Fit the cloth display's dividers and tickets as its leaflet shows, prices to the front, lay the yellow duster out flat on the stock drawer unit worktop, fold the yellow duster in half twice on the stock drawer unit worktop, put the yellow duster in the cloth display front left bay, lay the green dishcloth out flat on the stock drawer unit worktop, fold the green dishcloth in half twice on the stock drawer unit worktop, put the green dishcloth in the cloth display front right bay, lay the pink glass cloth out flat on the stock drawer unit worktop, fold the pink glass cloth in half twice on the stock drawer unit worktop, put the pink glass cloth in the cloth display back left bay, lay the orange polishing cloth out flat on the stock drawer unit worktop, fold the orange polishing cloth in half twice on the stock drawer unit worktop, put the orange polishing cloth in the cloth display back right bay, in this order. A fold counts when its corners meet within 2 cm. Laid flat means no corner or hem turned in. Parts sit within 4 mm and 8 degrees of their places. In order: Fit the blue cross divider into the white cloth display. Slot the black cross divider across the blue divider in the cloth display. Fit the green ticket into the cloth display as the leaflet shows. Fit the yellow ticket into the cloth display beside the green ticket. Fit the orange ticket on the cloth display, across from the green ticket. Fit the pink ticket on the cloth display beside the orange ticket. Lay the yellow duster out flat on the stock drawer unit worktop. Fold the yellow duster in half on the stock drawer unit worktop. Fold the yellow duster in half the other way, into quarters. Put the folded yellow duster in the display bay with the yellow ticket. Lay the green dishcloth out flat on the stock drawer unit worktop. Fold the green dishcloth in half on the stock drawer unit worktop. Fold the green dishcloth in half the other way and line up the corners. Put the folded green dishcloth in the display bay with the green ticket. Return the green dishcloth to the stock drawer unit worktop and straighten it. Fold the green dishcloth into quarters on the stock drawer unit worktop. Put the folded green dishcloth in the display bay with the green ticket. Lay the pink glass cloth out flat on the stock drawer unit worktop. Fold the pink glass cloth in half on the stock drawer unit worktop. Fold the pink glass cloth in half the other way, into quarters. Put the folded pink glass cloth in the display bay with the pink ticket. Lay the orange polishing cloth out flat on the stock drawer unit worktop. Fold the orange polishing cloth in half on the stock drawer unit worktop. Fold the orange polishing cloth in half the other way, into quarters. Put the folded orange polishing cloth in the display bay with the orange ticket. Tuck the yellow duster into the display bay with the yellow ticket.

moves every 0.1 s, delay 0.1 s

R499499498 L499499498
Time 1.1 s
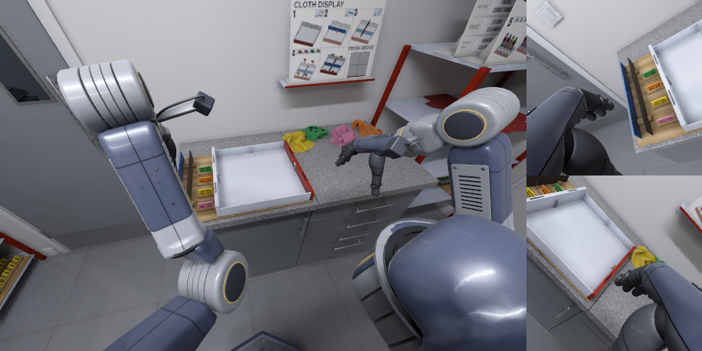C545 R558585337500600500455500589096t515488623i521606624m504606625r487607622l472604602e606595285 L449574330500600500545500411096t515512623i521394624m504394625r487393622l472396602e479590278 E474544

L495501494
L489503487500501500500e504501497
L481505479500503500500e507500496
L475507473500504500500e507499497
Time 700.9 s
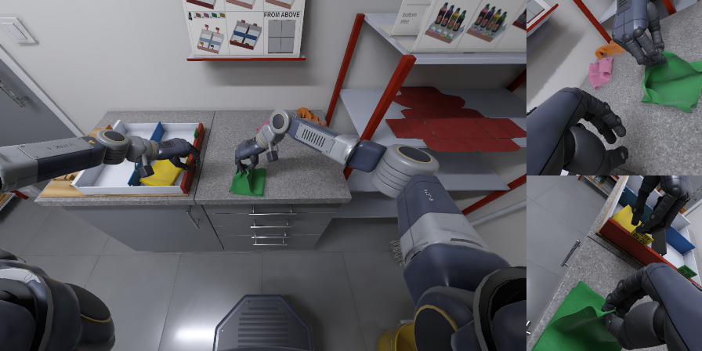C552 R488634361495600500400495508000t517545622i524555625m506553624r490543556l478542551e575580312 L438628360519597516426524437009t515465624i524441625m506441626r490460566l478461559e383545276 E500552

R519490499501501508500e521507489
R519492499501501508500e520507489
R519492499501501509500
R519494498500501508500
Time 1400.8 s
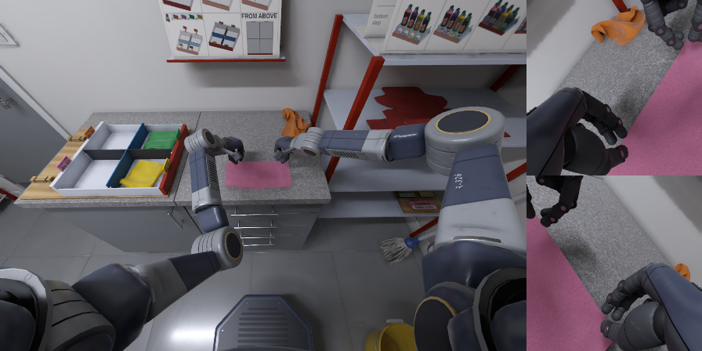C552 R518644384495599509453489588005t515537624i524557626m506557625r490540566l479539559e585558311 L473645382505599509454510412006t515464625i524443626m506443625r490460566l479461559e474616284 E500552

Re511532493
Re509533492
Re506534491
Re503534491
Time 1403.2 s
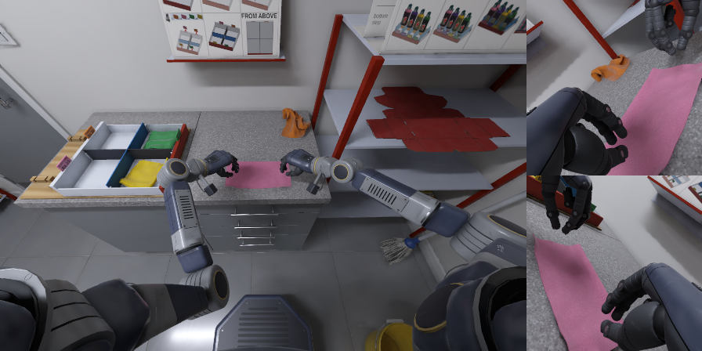C552 R521641364470592526431460560005t515537624i524557626m506557625r490540566l479539559e609592281 L471641363524592529440538430006t515464625i524443626m506443625r490460566l479461559e467628265 E500552

L499500495
hold
hold
hold
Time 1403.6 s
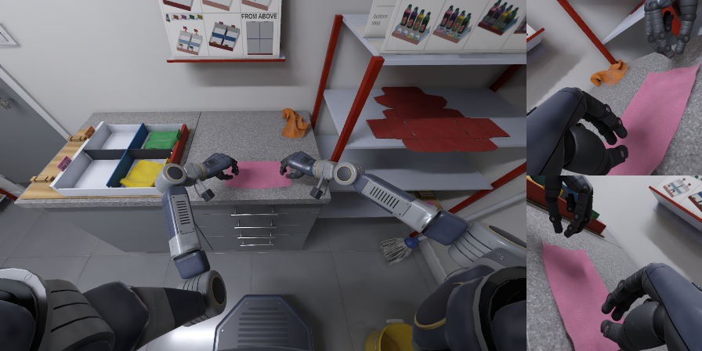C552 R521642362467591527430457557005t515537624i524557626m506557625r490540566l479539559e609596278 L471641361527591531440541431006t515464625i524443626m506443625r490460566l479461559e465629262 E500552

hold
hold
hold
R498499499
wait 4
Le495502500
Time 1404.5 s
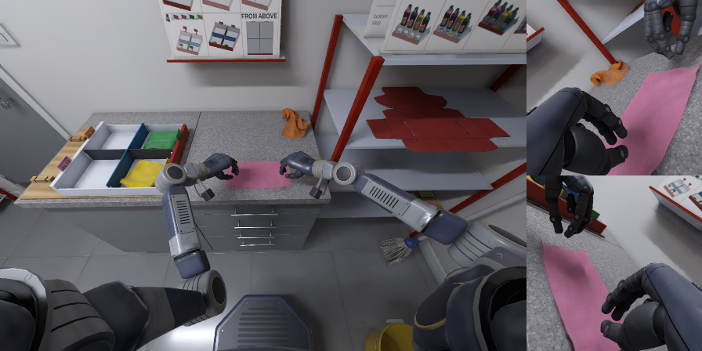C552 R521642362467591527430458557005t515537624i524557626m506557625r490540566l479539559e609596278 L471641361527591530440540431006t515464625i524443626m506443625r490460566l479461559e465629262 E500552

Le489504498
Le487504498
hold
hold
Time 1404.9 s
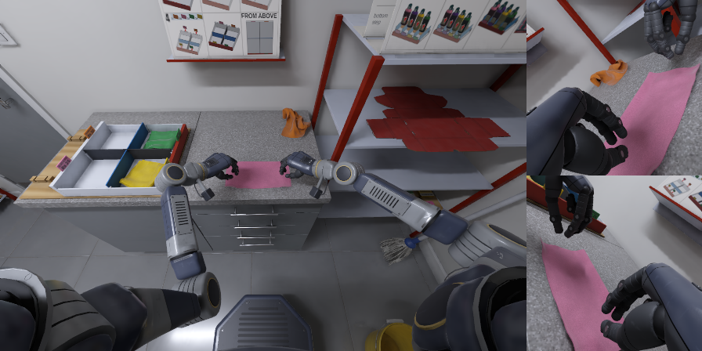C552 R521641362467591527430458557005t515537624i524557626m506557625r490540566l479539559e609596278 L471641361526592530440540431006t515464625i524443626m506443625r490460566l479461559e461630261 E500552

hold
hold
Le506498503
Le514495505
Le519493507
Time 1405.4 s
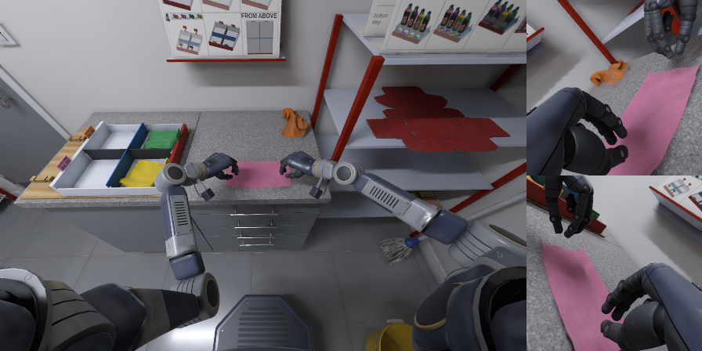C552 R521641362467591527430458557005t515537624i524557626m506557625r490540566l479539559e609596278 L471641361527591530440540431006t515464625i524443626m506443625r490460566l479461559e462630261 E500552

Le520492508
Le521491509
Le522489510
Le523488511
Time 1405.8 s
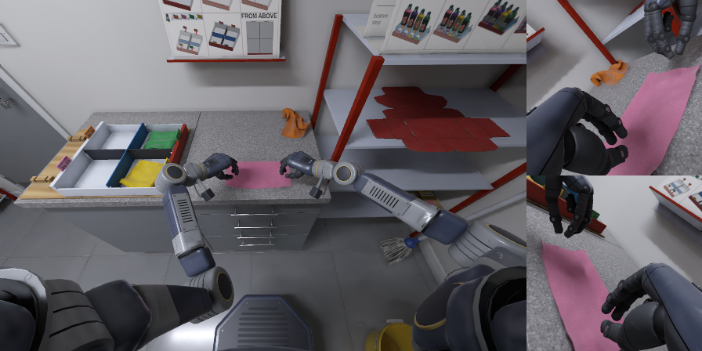C552 R521641362467591527430458557005t515537624i524557626m506557625r490540566l479539559e609596278 L471641361527591531440541431006t515464625i524443626m506443625r490460566l479461559e473626265 E500552

Le523486512
Le518488510
hold
hold
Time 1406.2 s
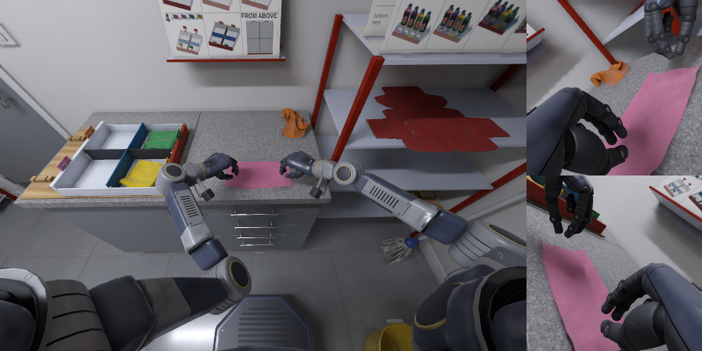C552 R521641362467591527430458557005t515537624i524557626m506557625r490540566l479539559e609596278 L471641361527591531440541431006t515464625i524443626m506443625r490460566l479461559e480622268 E500552

R499499499
hold
L499498500501500500500
L498495502
L496492505502500500500e494501505
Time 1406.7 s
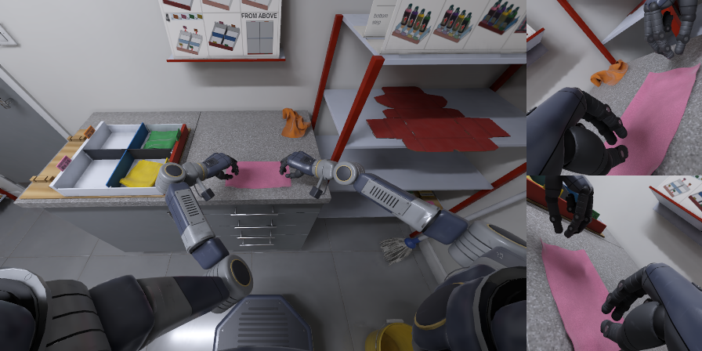C552 R521641362467591527430458557005t515537624i524557626m506557625r490540566l479539559e609596278 L471641361527591531440541431006t515464625i524443626m506443625r490460566l479461559e480622268 E500552

L495490507503500501500e491503504
L493488509504499502500e490502505
L493485510505499501500e489502506
L493483511505499501500e487503506
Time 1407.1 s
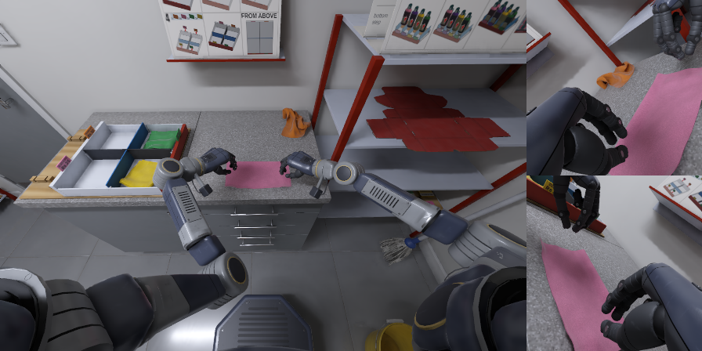C552 R521641362467591527430458557005t515537624i524557626m506557625r490540566l479539559e609596278 L469637365525590535439542433006t515464625i524443626m506443625r490460566l479461559e477623270 E500552

L493482511505499502500e485503506
L493481511506499502500e483504506
L493482511506499502500e482504505
L494483509505499502500e480504505
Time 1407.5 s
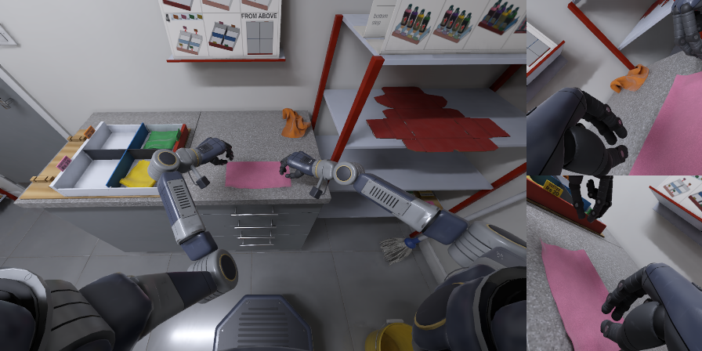C552 R521641362467591527430458557005t515537624i524557626m506557625r490540566l479539559e609596278 L466628371521588543439546436006t515464625i524443626m506443625r490460566l479461559e468624273 E500552

L496484508505500502500e479504504
L497487507505501502500e478504502
L498490505504501502500e477504501
L500492503e477504500
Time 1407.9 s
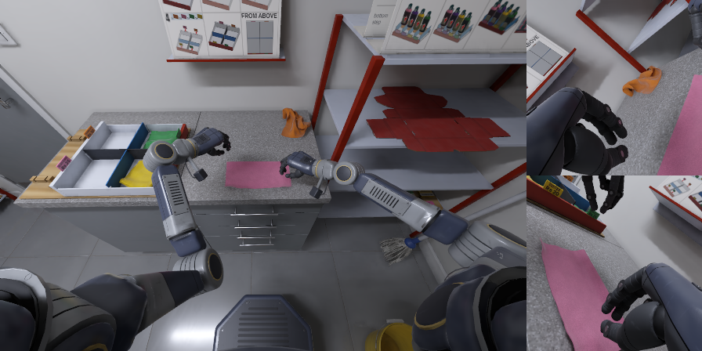C552 R521641362467591527430458557005t515537624i524557626m506557625r490540566l479539559e609596278 L464622375519586548437548439006t515464625i524443626m506443625r490460566l479461559e461626274 E500552

L501495501501501501500e477503498
L502499499e477503496
L503503497500501500500e478504495
L504506495499502500500e479503494
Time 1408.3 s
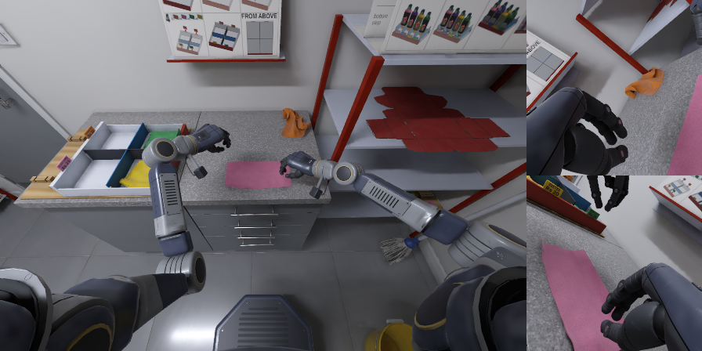C552 R521641362467591527430458557005t515537624i524557626m506557625r490540566l479539559e609596278 L465621376518585549435548440006t515464625i524443626m506443625r490460566l479461559e449628272 E500552

L505509494498502499500e480502493
L506512492497502498500e481502492
L505514491496501498500e482502491
L503516491496500498500e483502491
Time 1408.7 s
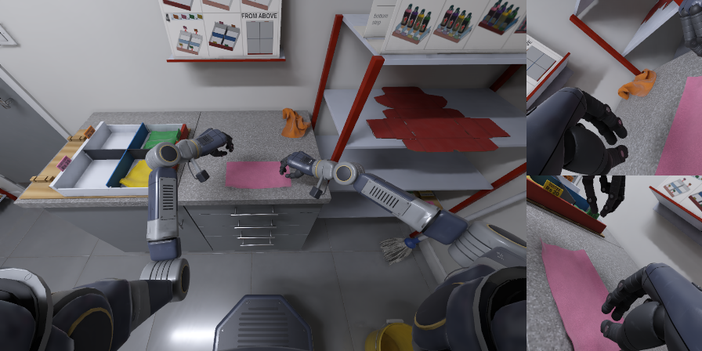C552 R521641362467591527430458557005t515537624i524557626m506557625r490540566l479539559e609596278 L467625373520587545435546440006t515464625i524443626m506443625r490460566l479461559e440629268 E500552

L501517490495500498500e484501491
L500516490495500498500e486500492
L501516490495499498500e488500492
L501515490495499497500e490501492
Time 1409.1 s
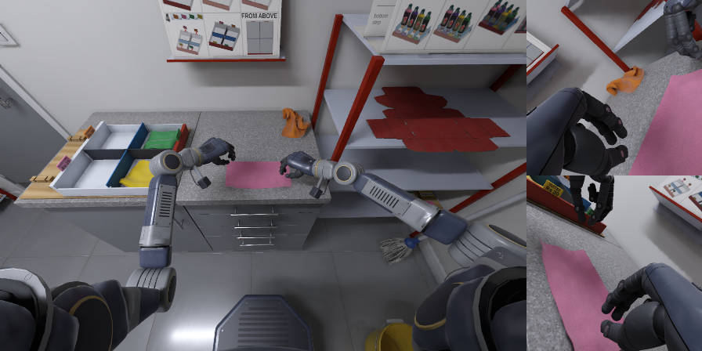C552 R521641362467591527430458557005t515537624i524557626m506557625r490540566l479539559e609596278 L468633369523589539436544437006t515464625i524443626m506443625r490460566l479461559e434630264 E500552

L501513490495500497500e491500493
L501512491496500498500e492500495
L502510492496499499500e494500495
L501508493497499499500e495500497
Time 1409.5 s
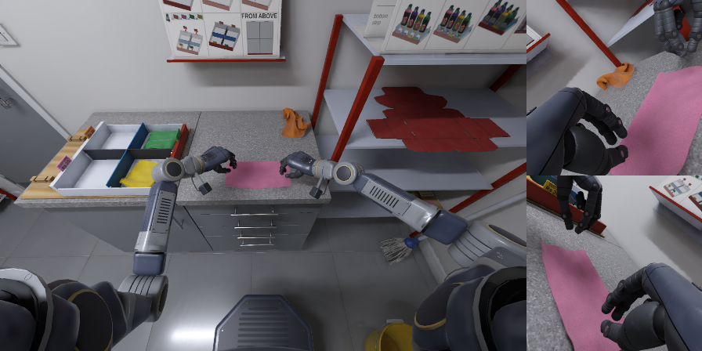C552 R521641362467591527430458557005t515537624i524557626m506557625r490540566l479539559e609596278 L469638365526591534438542434006t515464625i524443626m506443625r490460566l479461559e432630261 E500552

L501505495498500499500e496499498
L501503496
hold
hold
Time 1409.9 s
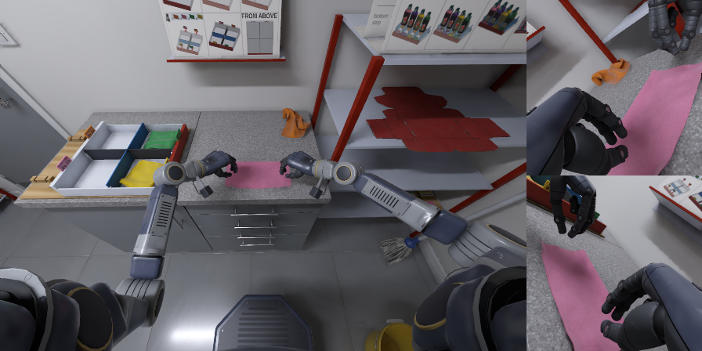C552 R521641362467591527430458557005t515537624i524557626m506557625r490540566l479539559e609596278 L470641363527591530439540432006t515464625i524443626m506443625r490460566l479461559e431630259 E500552

R500502501 L499502500500500499500
R500506503 L499506501
R500509504 L499509502
R500511506 L498511502
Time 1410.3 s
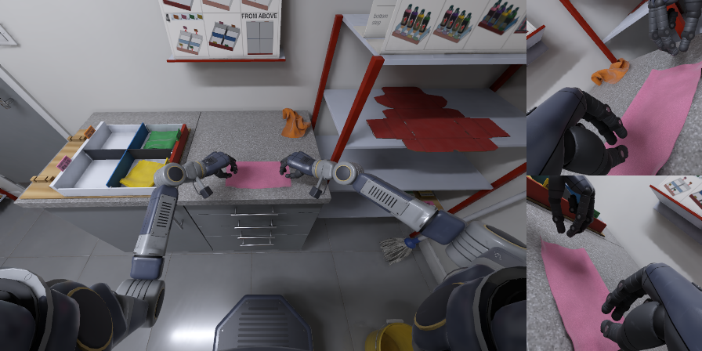C552 R521643364467591527430458557005t515537624i524557626m506557625r490540566l479539559e607598278 L469643364527591530440541432006t515464625i524443626m506443625r490460566l479461559e431630259 E500552

R500512507 L498512502
R500513506 L498512502
R500513504500501500500 L499513501
R500513501 L499513500
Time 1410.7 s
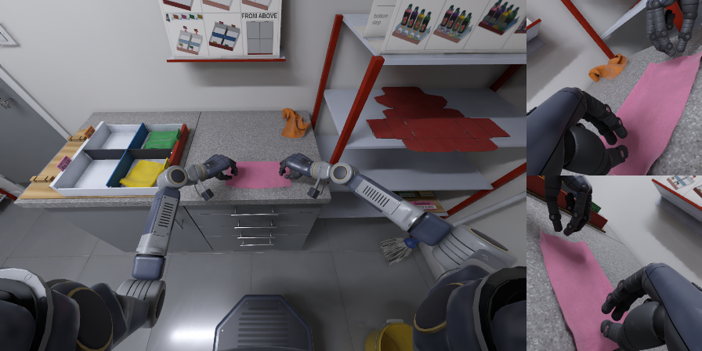C552 R521649367467591527430458558005t515537624i524557626m506557625r490540566l479539559e603603278 L469649365527591530439541432006t515464625i524443626m506443625r490460566l479461559e431630259 E500552

R500510499 L500510499
R500507499 L500507499
L500504499
R500500499
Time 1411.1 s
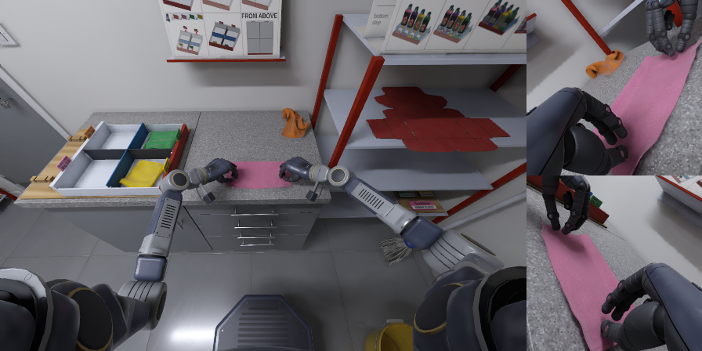C552 R521653367467591527430458558005t515537624i524557626m506557625r490540566l479539559e601606277 L469653365527591530439541432006t515464625i524443626m506443625r490460566l479461559e432631258 E500552

hold
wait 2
R500500499
R500501499 L500501499
R499501498
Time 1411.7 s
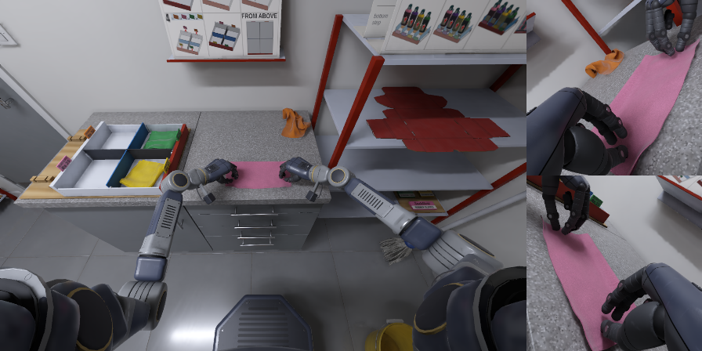C552 R521654367467591527430458558005t515537624i524557626m506557625r490540566l479539559e601606277 L469653365527591530439541432006t515464625i524443626m506443625r490460566l479461559e432631258 E500552

R499501498 L500501499
R500501497 L500501497
R500502496 L500502496
R499502494 L500502494
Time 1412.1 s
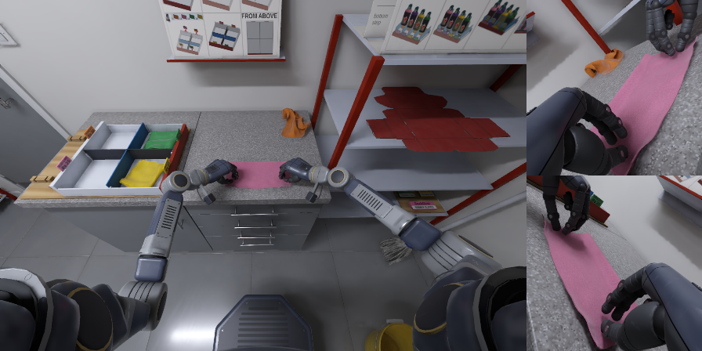C552 R521654367467591527431458558004t515538624i524557626m506557625r490540566l479539559e601607276 L469654365527591530440541432005t515463624i524443626m506443625r490460566l479461559e433631257 E500552

R499501491 L499502492
R500501489t500497501 L499501490
R500501488t500496501 L500501489
R500501488t500495501 L501501489t500503501
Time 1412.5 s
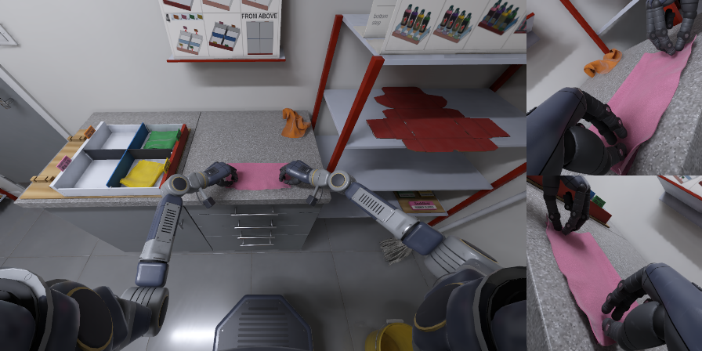C552 R521655363467591527431457558002t515540624i524557626m506557625r490540566l479539559e603607274 L469655362527591531440541432003t515461624i524443626m506443625r490460566l479461559e435632254 E500552

R500501488 L500501488t500504501
R499501487t501494502 L500501488
R499501487t501493502 L500501489t501505501
R499501487 L500501489t501506501
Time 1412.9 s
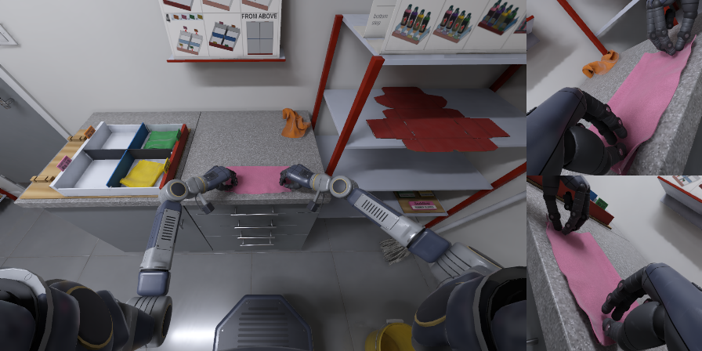C552 R521655358467590527431457558003t515539624i524557626m506557625r490540566l479539559e605607270 L469655357527591531440541432003t515461624i524443626m506443625r490460566l479461559e438633250 E500552

R499501488t501492502 L500501488
R500502488 L499501489t501506502
R500501489 L500502490t500506502
R500501490t501492502 L500502491t500506502
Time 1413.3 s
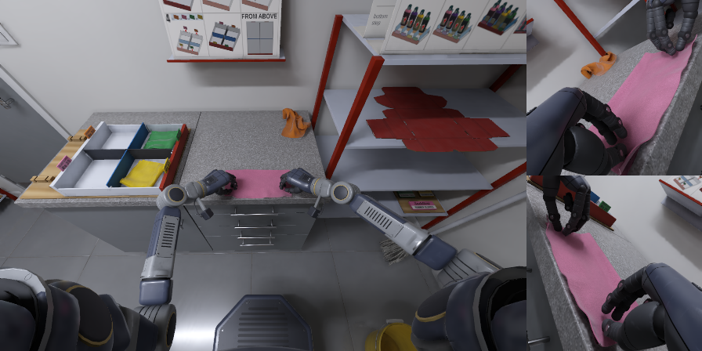C552 R521655354467590527431457558004t515539624i524557626m506557625r490540566l479539559e606607267 L469655353527591531440541432004t515462624i524443626m506443625r490460566l479461559e441634246 E500552

R499502492 L500501492t500507502
R499502494t501492502 L500501495t501508502
R499502495 L500502496
hold
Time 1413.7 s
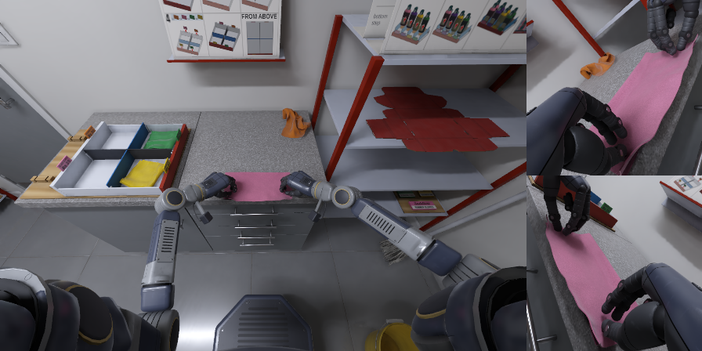C552 R521654351467590527431457558005t515538624i524557626m506557625r490540566l479539559e607607266 L469655351527591531440541432004t515462624i524443626m506443625r490460566l479461559e443634244 E500552

Rt501491501 Lt501508502
hold
hold
R500497498 L500498498
R500493498t501490502i500501500m500502500 L501493498t501509502
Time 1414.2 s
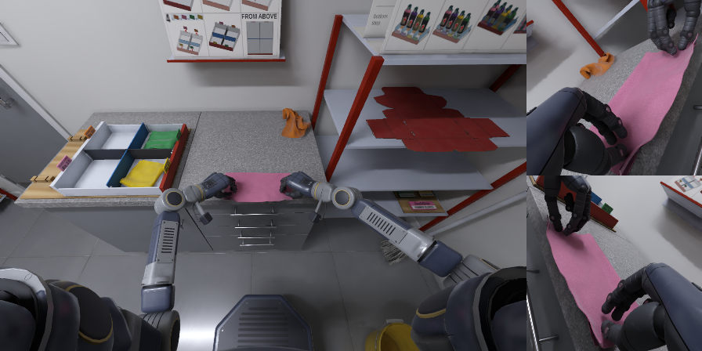C552 R521654351467591527430458558008t515534624i524557626m506557625r490540566l479539559e607607265 L469654350527591531440541432006t515464625i524443626m506443625r490460566l479461559e443634244 E500552

R500488497 L502487500499501501500
R501486494501500501500t500493501i500505500m500505500 L503482501498502502500t500505500i500497500m500497500
R505492488504502504500t499497500i500508500m500508500 L505480504496505504500t500498499
R508499482506503507500t499503499i500504500m500504500 L508482507495507506500i500497500m500497500
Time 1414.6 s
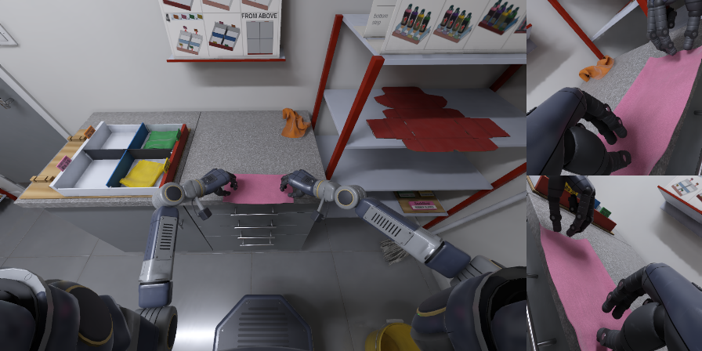C552 R522650349466590528431456558020t516526626i524560626m506561625r490540566l479539559e609605264 L470649350526593527437538432015t516471626i524441626m506441625r490460566l479461559e441634246 E500552

R509502481507504508500t499496499i500510500m500510500 L510483508494508506500t499499499i500496500m500496500
R509503483507504507500t500501499i500503500m500502500 L510484508494508506500
R506505489506504506500t500492500i500510500m500509500 L512486509495510506500t499504499i500495500m500495500
R504508495505503505500t500498500i500502500m500502500 L514490509496511506500t500502500i500497500m500497500
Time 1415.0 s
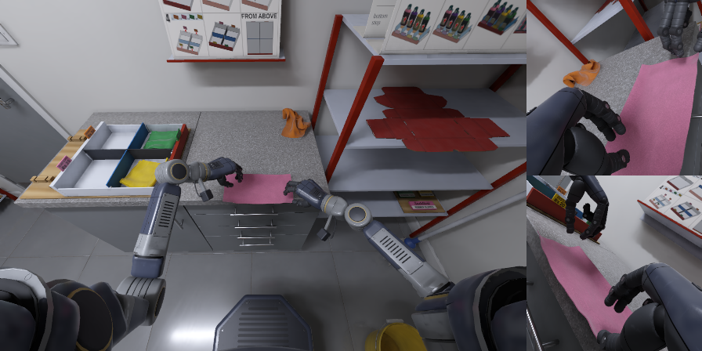C552 R526651342458581541442442557030t515524625i524570626m506569625r490540566l479539559e600617241 L475641355518597515424524439019t515470625i524436626m506436625r490460566l479461559e429628265 E500552

R503511498505503505500t500490500i500509500m500510500e471519479 L516493509496511505500t500504500i500495500m500495500
R503510499505503505500t500498500i500501500m500502500e473515483 L516493509497510505500m500497500
R502507499504503504500t500491500i500509500m500509500e480510489 L513494507498508504500t500504500i500497500m500497500
R502505499503502502500t500488500i500512500m500511500e488506494 L509495503498506502500
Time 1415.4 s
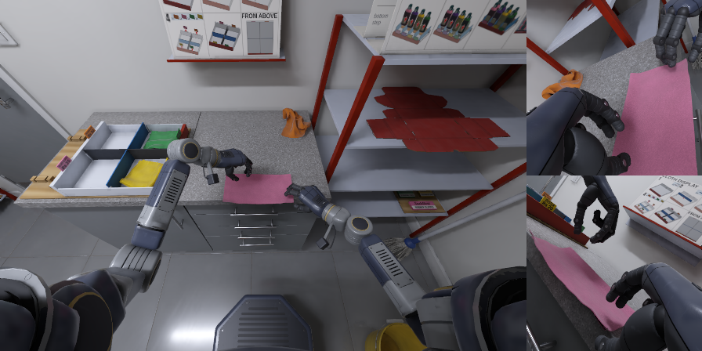C552 R527655342454575548449433555044t515517625i524576626m506576626r490540566l479539559e589624232 L481638358513599507414515451027t515474625i524432626m506432625r490460566l479461559e426621278 E500552

Rm500511500e495503498 L505497501499503501500
Ri500506499
hold
hold
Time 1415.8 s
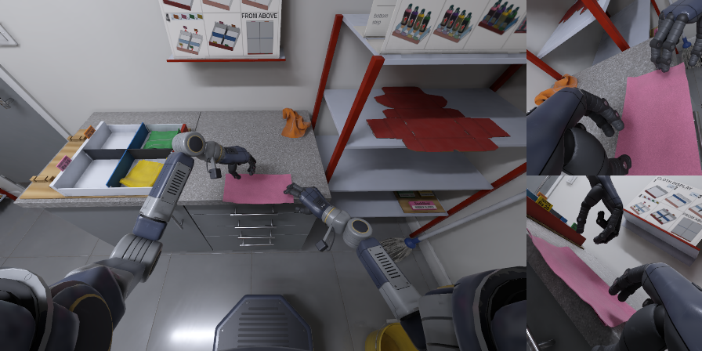C552 R527655342454574550450433554066t515506625i524587625m506587626r490540566l479539559e588625231 L482638359512599506413513453030t515476625i524431626m507431625r490460566l479461559e426620280 E500552

R500502498m500499500e501499501
R500505498t501505500i500497501m500497500r500500499e501499501
R500507497t500502500i500497500e500500500
R501509497t500503500i500497500e499501500
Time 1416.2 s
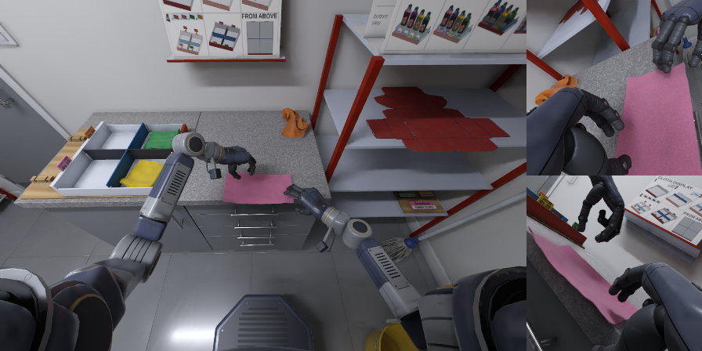C552 R527657342454574550450433554061t515509625i524585626m506585626r490540566l479539559e588624231 L482638359512599506413513453030t515476625i524431626m507431625r490460566l479461559e426620280 E500552

R501510498t500511499i499493499m500494499r500501498l500501498e498501501
R500510498t500502500i500499500m500498500r500500501l500501500e498501502
R500508498t500498500i500502500m500501500r500500501l500500501e499501502
R500505499e501500502
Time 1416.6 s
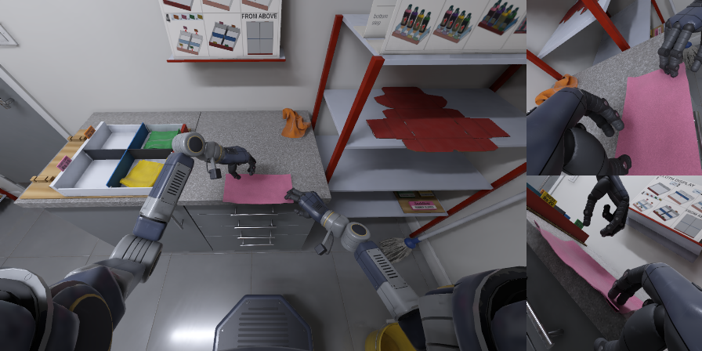C552 R528662341454574550450433554055t515512625i523583625m506582625r490540566l478539559e587625232 L482638359512599506413513453030t515476625i524431626m507431625r490460566l479461559e426620280 E500552

R500503499e501500502
Rm500501500e501500502
hold
R500500500500500500500
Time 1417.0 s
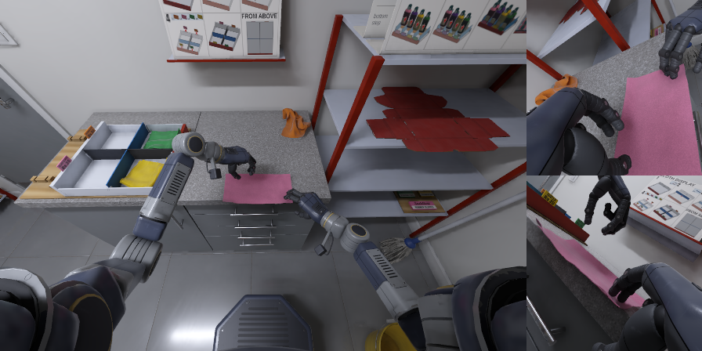C552 R528662341454574550450432554061t515510625i524585625m506585625r490540566l478539560e588625232 L482638359512599506413513453030t515476625i524431626m507431625r490460566l479461559e426620280 E500552

Ri500499500m500499500
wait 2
Rm500498500
R499501499
hold
R500501499
Ri500499501
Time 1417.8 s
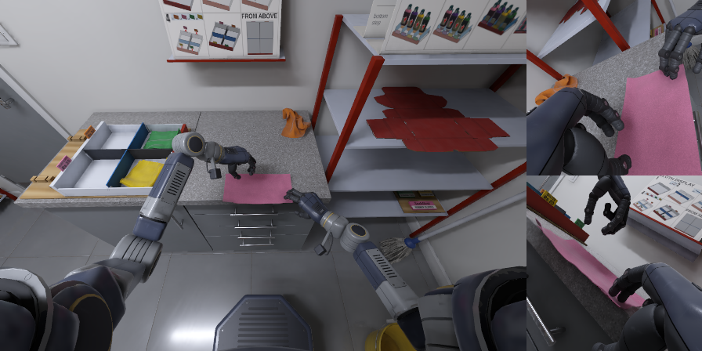C552 R528662341454573550450432554061t515510625i524585625m507585625r490540566l478539560e587625232 L482638359512599506413513453030t515476625i524431626m507431625r490460566l479461559e426620280 E500552

hold
R500501497i500498500
R500501494m499497501
R499501493
R500501494
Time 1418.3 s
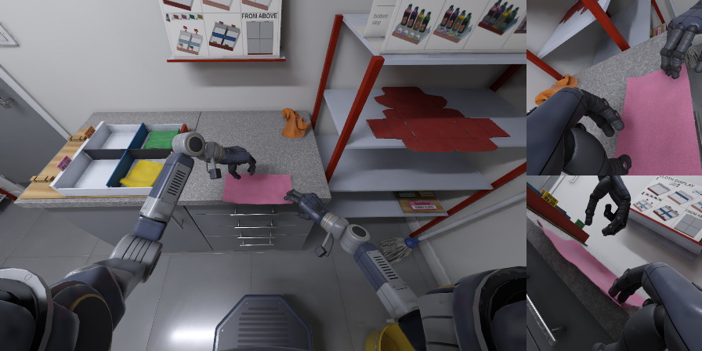C552 R528662340454573550450432554061t515510625i524585625m506586626r490540566l478539560e587625231 L482638359512599506413513453030t515476625i524431626m507431625r490460566l479461559e426620280 E500552

hold
Rm500496499
Rm501495499
hold
hold
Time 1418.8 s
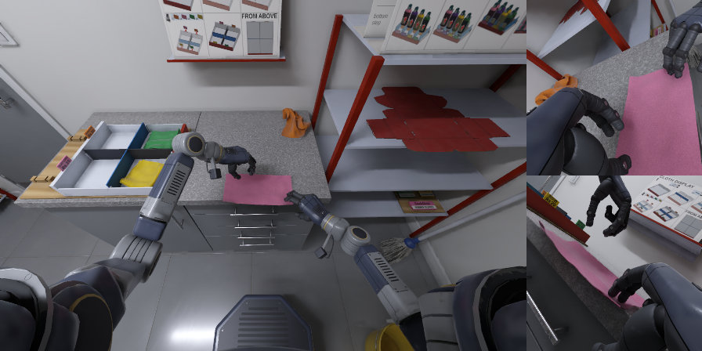C552 R528662339454573550450432554060t515510625i524583625m506585625r490540566l478539560e587624230 L482638359512599506413513453030t515476625i524431626m506431625r490460566l479461559e426620280 E500552

Ri500501500
R499500498500500500500t500504500i500496500m500499500
R498499499e504499502
R497497500t500509500i500495500m500500499e507497504
R497496500t500504500i500495500m500500499e507497505
R497495500t500510500i500489500m500501500e507497505
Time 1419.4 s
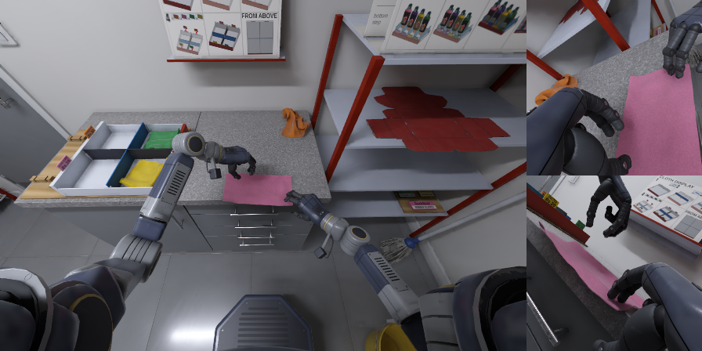C552 R527662339454573550450432554051t515516625i524579625m506585625r490540566l478539560e589624231 L482638359512599506413513453030t515476625i524431626m507431625r490460566l479461559e426620280 E500552

R497495500t500503499i500497499m500496500e507497505
R496495500t500501500i500498500m500497501e505497504
R497495500t500507500i500495500m500489500e503498503
R497495500t500510500i500489500m500488500e502499503
